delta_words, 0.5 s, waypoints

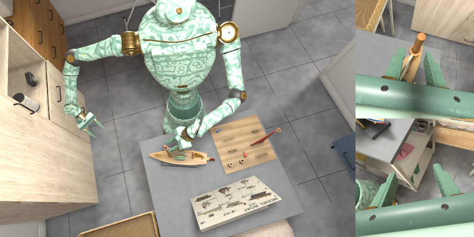R -570 1222 411, 60 62 -52, -65 0 -76, 62. L -121 1102 285, -73 64 -25, -32 1 95, 34. Base. Camera 1414, -7 93 37, 100 7 0

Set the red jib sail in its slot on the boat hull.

R right 0 tipaway 0 L right 130 up 7 away 28 ccw 3 tipleft 1 B500500500
